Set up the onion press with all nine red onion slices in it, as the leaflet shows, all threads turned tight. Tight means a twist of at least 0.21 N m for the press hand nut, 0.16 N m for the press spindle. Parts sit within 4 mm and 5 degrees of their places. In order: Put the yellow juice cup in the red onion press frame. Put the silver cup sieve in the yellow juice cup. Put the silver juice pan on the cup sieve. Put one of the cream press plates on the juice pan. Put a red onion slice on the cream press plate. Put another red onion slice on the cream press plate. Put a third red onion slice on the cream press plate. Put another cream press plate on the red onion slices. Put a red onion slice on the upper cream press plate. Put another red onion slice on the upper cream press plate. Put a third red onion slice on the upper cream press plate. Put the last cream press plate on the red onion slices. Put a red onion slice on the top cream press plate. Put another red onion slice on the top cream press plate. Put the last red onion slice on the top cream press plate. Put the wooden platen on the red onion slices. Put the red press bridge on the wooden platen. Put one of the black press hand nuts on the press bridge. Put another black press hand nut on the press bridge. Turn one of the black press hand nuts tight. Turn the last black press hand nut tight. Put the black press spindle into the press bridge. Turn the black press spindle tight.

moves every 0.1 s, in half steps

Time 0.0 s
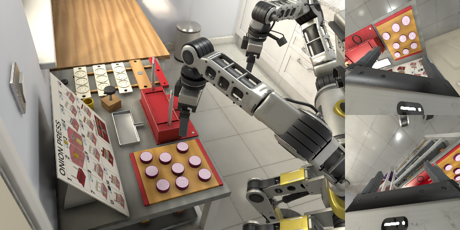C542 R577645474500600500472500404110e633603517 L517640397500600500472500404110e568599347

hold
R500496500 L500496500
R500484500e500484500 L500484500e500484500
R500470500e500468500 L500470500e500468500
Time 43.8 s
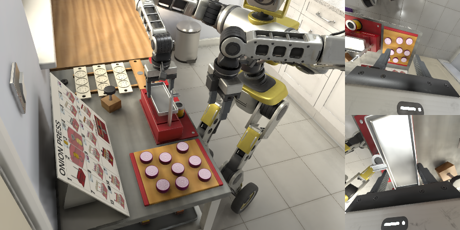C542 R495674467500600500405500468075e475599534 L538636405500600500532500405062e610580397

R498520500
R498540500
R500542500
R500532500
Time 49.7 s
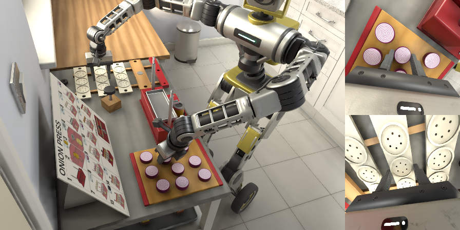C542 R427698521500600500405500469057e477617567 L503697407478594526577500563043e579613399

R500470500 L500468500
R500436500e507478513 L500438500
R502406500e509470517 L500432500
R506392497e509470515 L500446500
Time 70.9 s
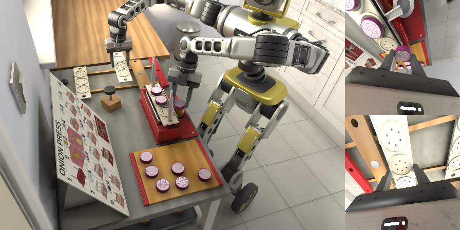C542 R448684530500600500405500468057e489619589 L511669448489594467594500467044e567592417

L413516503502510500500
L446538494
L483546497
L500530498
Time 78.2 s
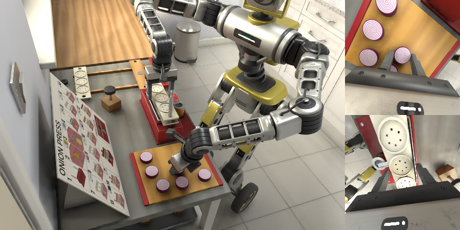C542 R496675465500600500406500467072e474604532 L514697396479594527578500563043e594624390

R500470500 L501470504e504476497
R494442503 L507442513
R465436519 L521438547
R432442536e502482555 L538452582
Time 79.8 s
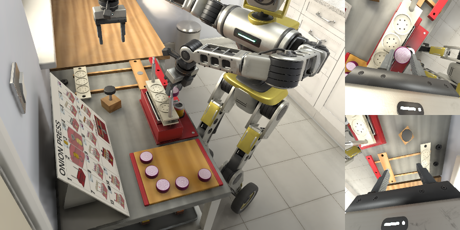C542 R448637498500600499406500467072e478599561 L506665465479594526578500563043e573600407

R500498500 L421496564
L435516553
L463534530
L489542506
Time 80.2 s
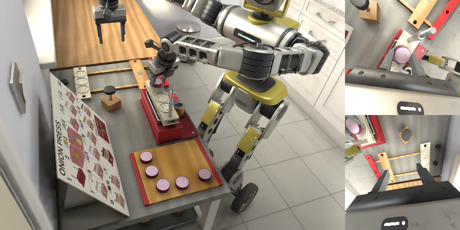C542 R448636498500600500406500467072e478598561 L492668477479594526578499563043e561604420

L499526496
hold
L500502498
hold
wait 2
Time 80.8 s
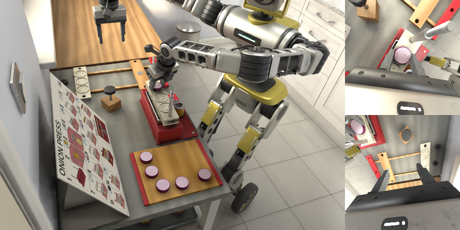C542 R448636498500600500406500467072e478598561 L492671477479594527578500563043e561606420

hold
L500500500500500500515
hold
hold
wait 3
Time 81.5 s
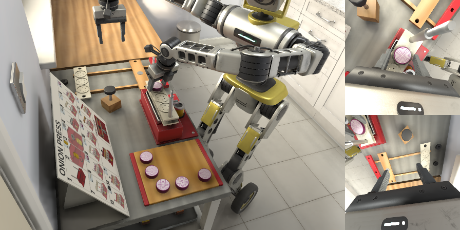C542 R448636498500600500406500467072e478598561 L492671477479594527578500563058e561606420

L500472500
L497446493500498500500
L485458456500490500500e511478492
L470488418500484500500
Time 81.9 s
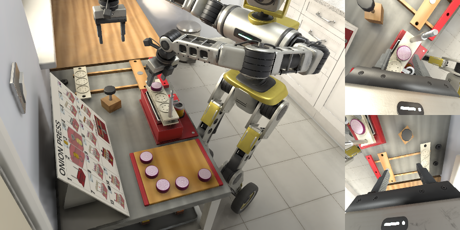C542 R448636498500600500406500467072e478599561 L490664473478594526576500565058e562602419

L462508399500480500500
L463518395500478500500
L465524395500478500500
L471528394500478500500
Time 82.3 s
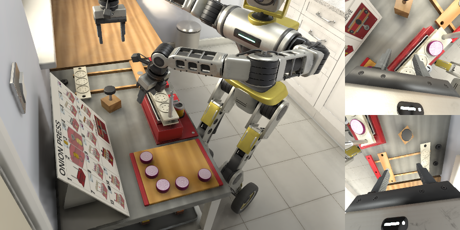C542 R448636498500600500406500467072e478599561 L482667450474594522564500577058e564607414

L481530394498476500500
L494530393498476500500
L510534396500478500500
L523536398500478500500
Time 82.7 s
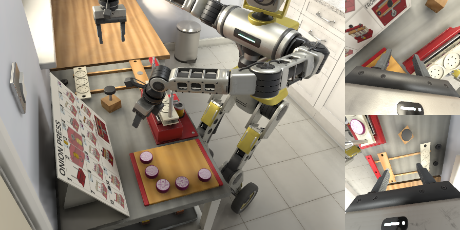C542 R448636498500600500406500467072e478599561 L481674426471594517550500587058e568612409

L536536403500480500500
L542532414498482502500
L539526437498486500500
L527518460500492500500
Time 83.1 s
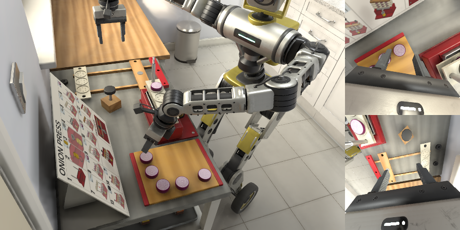C542 R448636498500600500406500467072e478599561 L489681408468594512537500593058e577615400

L513510481
L505502495
hold
hold
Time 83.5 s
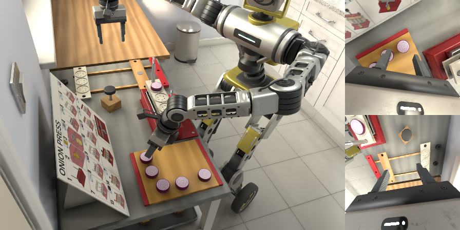C542 R448636498500600500406500467072e478599561 L491682405468594512536500593058e579616398

hold
L493520503e489502508
L485540507e480516514
L483550509
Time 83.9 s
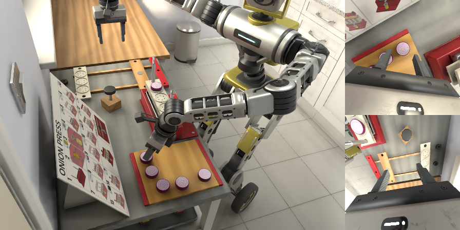C542 R448636498500600500406500467072e478599561 L489688406468594512536500593058e577617400

L485550509500498500500
L487542507
L487534505
L493520503
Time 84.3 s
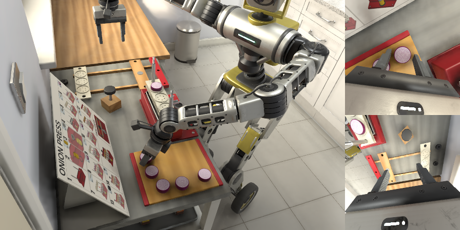C542 R448636498500600500406500467072e478599561 L486697408468594512535500594058e573624403

hold
hold
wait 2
L500500500500500500483
hold
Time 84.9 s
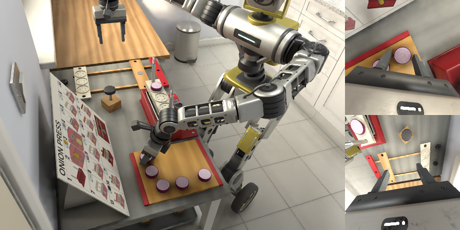C542 R448636498500600500406500467072e478599561 L486697408468594512535500594044e573624404

hold
hold
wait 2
L498472502
L496444511
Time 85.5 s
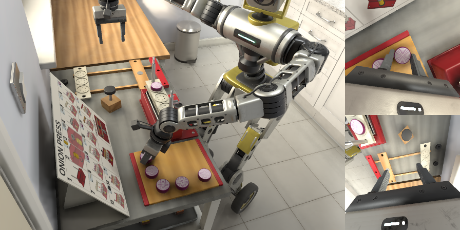C542 R448636498500600500406500467072e478599561 L486694408468594512536500593043e573623403

L488438541
L478446574
L471452593
L470458597
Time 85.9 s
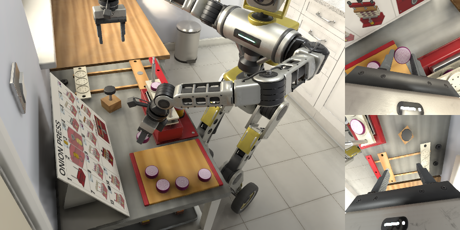C542 R448636498500600500406500467072e478599561 L482682422468594512535500593043e569615407

L479460600
L489458600
L507454597
L528452592
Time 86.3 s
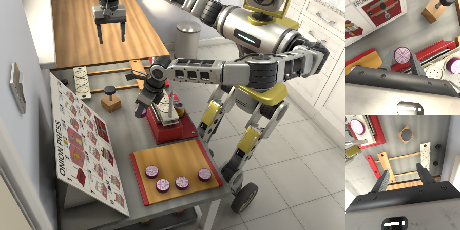C542 R448636498500600500406500467072e478599561 L479672444468594512535500594043e564607414

R500500500 L552454580e515440503
L568462566e526440495
L568484554502502500500e523456493
L555510542e513476495
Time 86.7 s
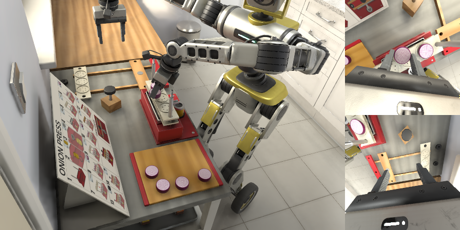C542 R448636498500600500406500467072e478599561 L493665459468594512536500593043e569595414

L531530523e502498498
L509536506e494514499
L502526502
L500508500
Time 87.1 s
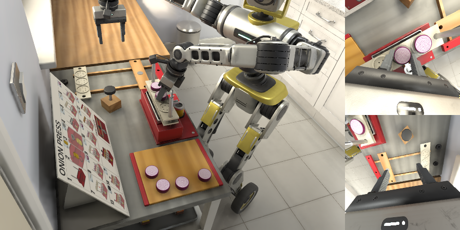C542 R448637498500600500406500467072e478599561 L497671463468594513536500593043e568595414

hold
hold
hold
L500500500500500500515
hold
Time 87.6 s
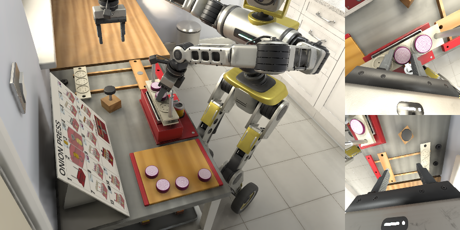C542 R448636498500600500406500467072e478599561 L497671463468594513536500593058e568596414

hold
hold
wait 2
L502468498
L511442494500498498500
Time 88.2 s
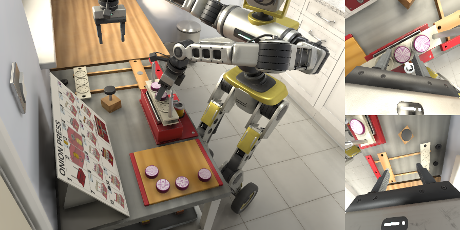C542 R448636498500600500406500467072e478599561 L497666462468594513536500593058e569594414

L548466476497494494500
L589508456496490491500
L600530438498488488500
L592538427497486486500
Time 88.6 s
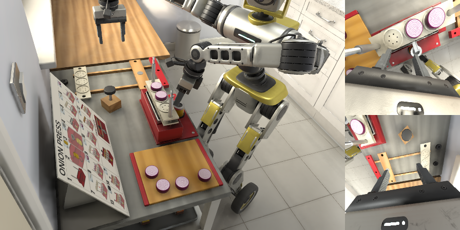C542 R448636498500600500406500467072e478599561 L515668451474596508529500596058e580589406

L577538412495486485500e561502458
L562534398495486485500e561508460
L548530389497486484500e558516462
L539528385497486484500
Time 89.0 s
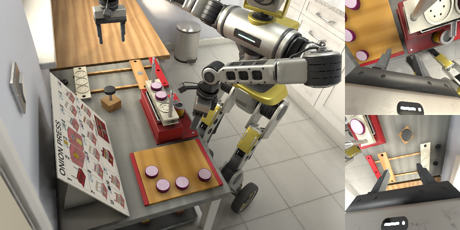C542 R448636498500600500406500467072e478599561 L528675428484599503518500598058e594592397

L532524382497484484500
L526522381497484484500
L524520383497486486500
L523520390499488486500
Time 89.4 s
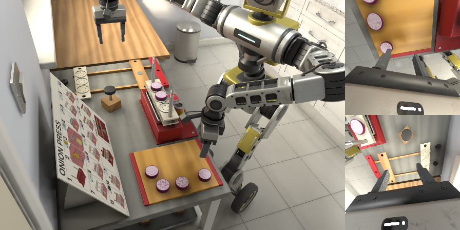C542 R448636498500600500406500467072e478599561 L534680402495600501507500600058e602597391

L518516413500490488500
L511510441498492492500
L506504470
L502502491
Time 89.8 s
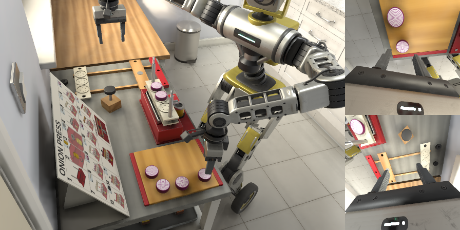C542 R448636498500600500406500467072e478599561 L536682391500600501502499600058e603601390

hold
hold
hold
hold
hold
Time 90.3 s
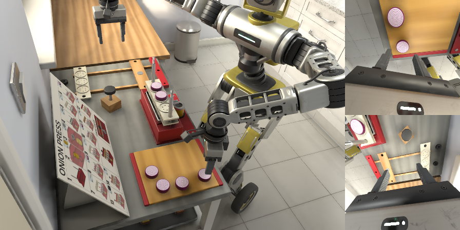C542 R448636498500600500406500467072e478599561 L536682391500600500502500600058e603601390

L498534500
L498568500e489540494
L500574500e489544494
L500558500e491536496
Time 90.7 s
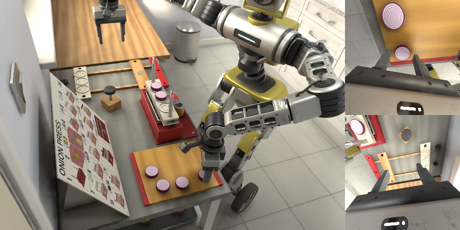C542 R448636498500600500406500467072e478599561 L536695391500600501502499600058e601607389

L500532500e496516499
Le498504500
hold
hold
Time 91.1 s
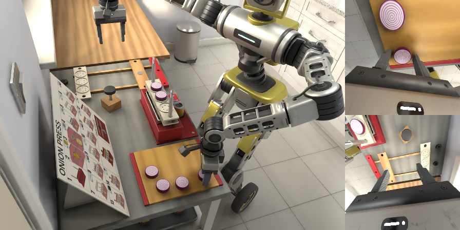C542 R448636498500600500406500467072e478599561 L536698391500600500502500600058e600610389

hold
hold
L500500500500500500483
hold
hold
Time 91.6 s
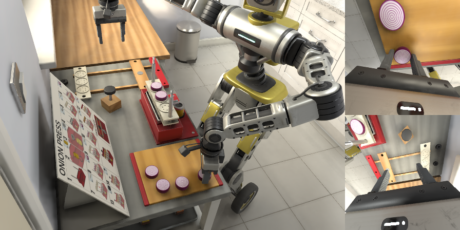C542 R448636498500600500406500467072e478599561 L536698391500600500502500600044e600610389

hold
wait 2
L501472504500498500500
L499444515500490500500
L497442547500468500500
